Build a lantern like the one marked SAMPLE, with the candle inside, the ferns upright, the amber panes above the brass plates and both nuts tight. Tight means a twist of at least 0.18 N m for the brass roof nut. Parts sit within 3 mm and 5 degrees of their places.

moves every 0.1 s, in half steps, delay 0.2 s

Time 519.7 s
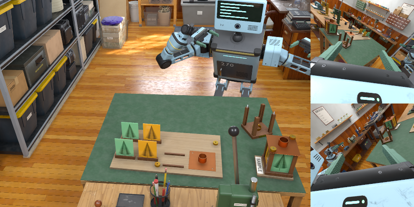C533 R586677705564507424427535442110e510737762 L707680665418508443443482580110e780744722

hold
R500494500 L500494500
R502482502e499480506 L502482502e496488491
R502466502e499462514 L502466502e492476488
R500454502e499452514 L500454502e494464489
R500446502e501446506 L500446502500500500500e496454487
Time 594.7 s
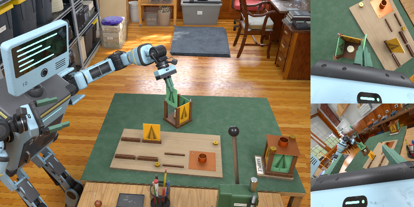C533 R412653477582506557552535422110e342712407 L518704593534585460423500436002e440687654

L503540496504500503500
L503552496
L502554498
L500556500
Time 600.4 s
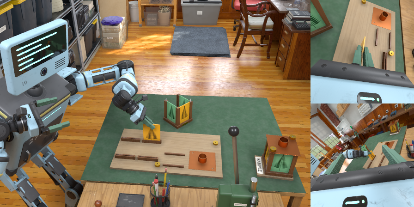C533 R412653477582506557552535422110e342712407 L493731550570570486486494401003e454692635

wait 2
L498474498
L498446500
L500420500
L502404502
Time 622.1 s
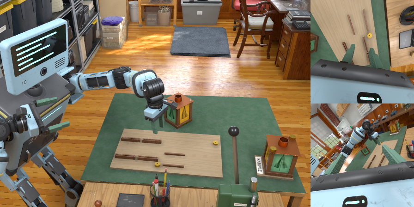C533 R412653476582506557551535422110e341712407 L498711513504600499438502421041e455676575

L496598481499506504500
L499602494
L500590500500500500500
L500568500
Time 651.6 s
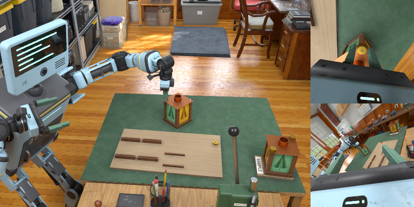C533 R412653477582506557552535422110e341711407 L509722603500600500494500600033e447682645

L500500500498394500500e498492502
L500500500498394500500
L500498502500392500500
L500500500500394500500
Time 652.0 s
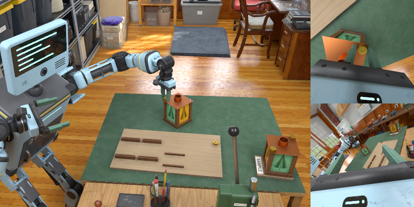C533 R412653477582506557552535422110e341711407 L509722603500600500424500565033e447682645

L500502500500394500500
L500502500500394500500
L500500500500394500500e498492500
L500498500498394500500
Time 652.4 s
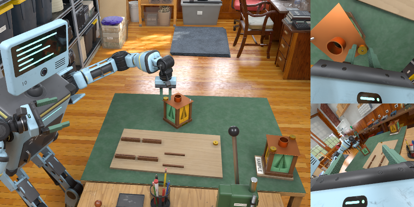C533 R412653477582506557552535422110e341711407 L509723603500600500400500490033e447682645

L500498500498394498500
L500500500500394500500
L500502500500392500500
L500500500500392500500e500492498
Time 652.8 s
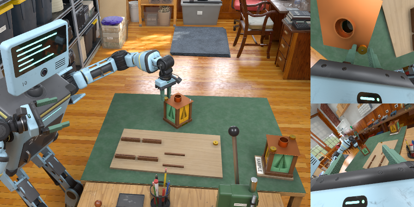C533 R412653477582506557552535422110e341711407 L509722603500600500438500422033e446681645

L500500500500394500500
L500500500498396500500
L500500500498396500500
L500500500500394500500
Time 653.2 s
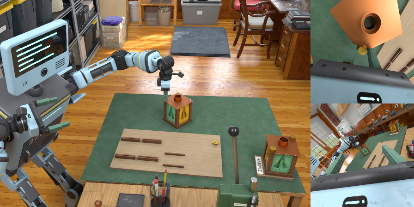C533 R412653477582506557552535422110e341711407 L509722603500600500514500401033e446681645

L500500500500392500500e500492498
L500500500500394500500
L500498500500394500500
L500500500500394500500
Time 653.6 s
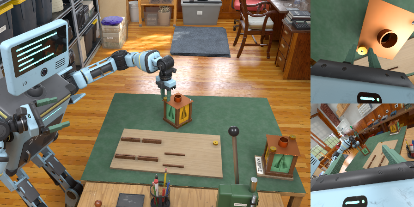C533 R412653477582506557552535422110e341711407 L509722603500600500581500441033e446680645

L500500500498392500500
L500500500498398500500
L500500500500422500500e498492500
L500500500500446500500
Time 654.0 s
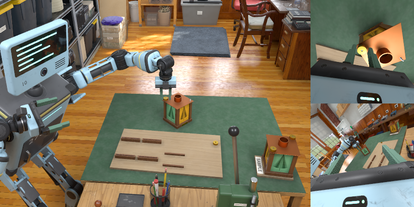C533 R412653477582506557552535422110e341711407 L509722603500600500598500517033e446680645

L500500500500458500500
L500500500500460500500
L500500500500462500500e496484499
L500500500500472500500
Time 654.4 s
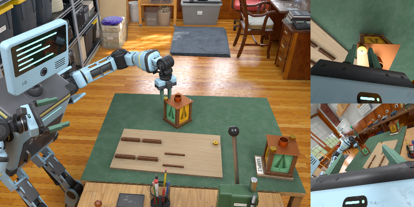C533 R412653477582506557552535422110e341711407 L509723603500600500583500556033e446679645

Le496486499
hold
L500500500498500500467
L500500500
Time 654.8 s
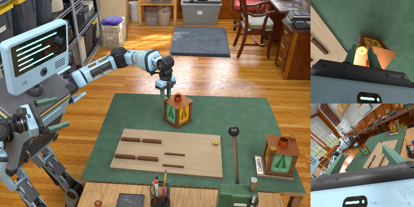C533 R412653477582506557552535422110e341711407 L509722603500600500573500569033e445676645

hold
hold
hold
hold
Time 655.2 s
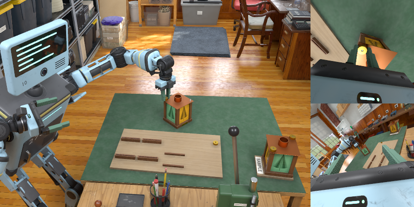C533 R412653477582506557552535422110e341711407 L509723603500600500572500569025e445676645

L500500500502546500500
L500500500502590500500
L500500500502604500500
L500500500500606500500
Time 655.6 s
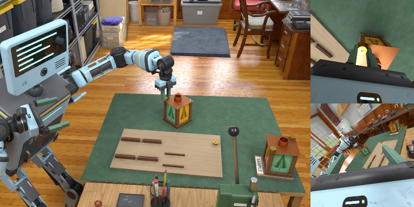C533 R412653477582506557552535422110e341711407 L509723603500600500591500542025e446677645

L500500500500606500500e500498500
L500500500502606500500
L500500500502606500500
L502500500500608500500
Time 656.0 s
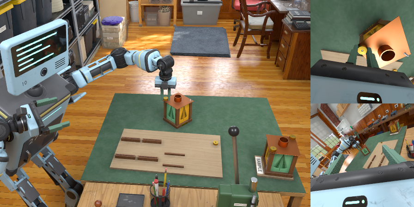C533 R412653477582506557552535422110e341711407 L509723603500600500593500464025e446677645

L502500500500608500500
L502500500500600500500e500500500
L502500500500576500500
L500500500500552498500
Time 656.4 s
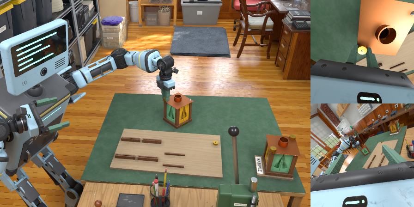C533 R412653477582506557552535422110e341711407 L509723603500600500540500408025e446678645

L500500500500538498500
L502500500502534500500
L502500500502534500500
L500500500500540500500
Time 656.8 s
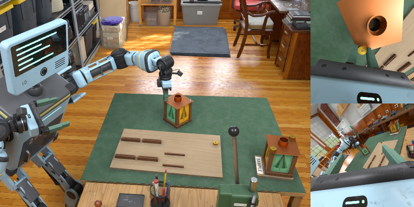C533 R412653477582506557552535422110e341711407 L509723603500600500507500400025e446679645

L500500500500564500500
L500500500500592500500e500494498
L502500500502604500500
L502500500502606498500
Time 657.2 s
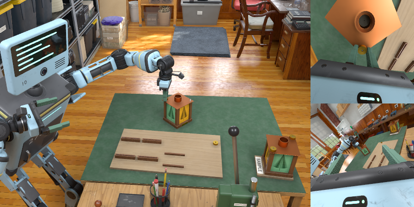C533 R412653477582506557552535422110e341711407 L509723603500600500460500408025e446679645

L502500500500606498500
L500500500500608500500
L500500500500608500500
L500500498500606500500e500500500
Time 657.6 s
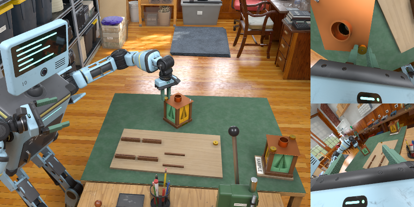C533 R412653477582506557552535422110e341711407 L509723603500600500406500466025e446680645

L500500498500606500500
L500500498500606500500
L500500500500606498500e500496500
L500500500500606498500
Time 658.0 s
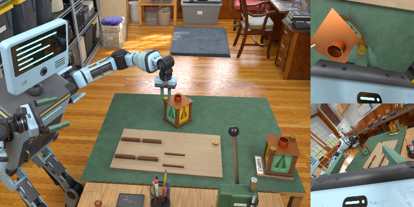C533 R412653477582506557552535422110e341711407 L509723603500600500410500544025e446680645

L500500500502606500500
L500500498502606500500
L500500498500606500500
L500500500500606500500
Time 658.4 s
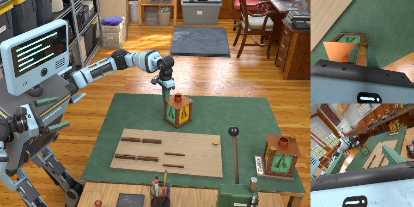C533 R412653477582506557552535422110e341711407 L509723603500600500469500595025e446681645

L500500500502594500500e500496498
L500500500502580500500
L500500500500566500500
L500500500500540500500e504512499
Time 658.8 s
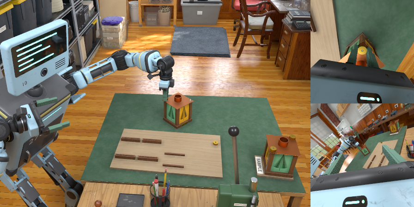C533 R412653477582506557552535422110e341711407 L509723603500600500538500593025e446681645

hold
hold
L500500500500500498510
L500500500500500500508
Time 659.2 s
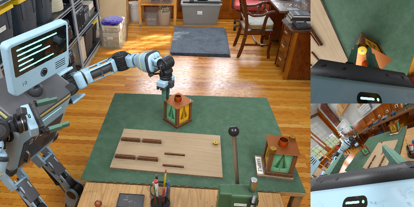C533 R412653477582506557552535422110e341711407 L509723603500600500554500584025e447682645

hold
hold
hold
L500500500500474500500
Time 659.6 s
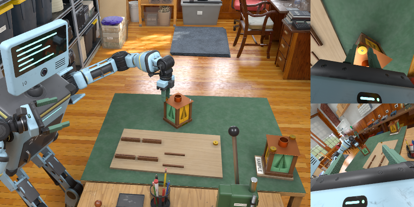C533 R412653477582506557552535422110e341711407 L509723603500600500554501584033e447682645

L500500500500432500500
L500500500500406500500
L500500500500398500500
L500500500500398500500e498496502
